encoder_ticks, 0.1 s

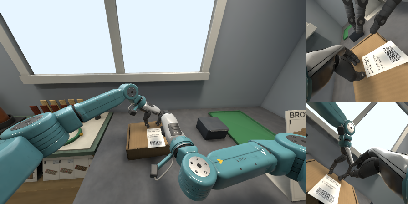R joints 92 30 -92 135 -13 -94 90, 547 -37 974, 77 16 -62, 61 9 78, 20, tips 14 31 127, 22 65 129, 4 68 128. L joints 100 15 -77 64 96 -64 -25, 634 1 895, 0 0 -100, -33 94 0, 37, tips 16 -21 124, 21 -72 125, 4 -73 125. Torso joints 178. Base. Head 0 29. Camera 218 0 1257, 88 0 -48, 0 -100 0
3093,2394,997,3581,1903,977,3073,20,14,31,127,22,65,129,4,68,128,3182,2218,1169,2779,3137,1317,1761,37,16,-21,124,21,-72,125,4,-73,125,178,0,0,2048,2049,2373

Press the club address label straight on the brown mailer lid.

3141,2540,1066,3587,2150,1142,3058,96,15,-12,123,21,103,125,4,106,126,3199,2242,1164,2827,3135,1296,1797,36,15,-21,124,21,-73,125,4,-72,125,178,0,0,2048,2050,2373
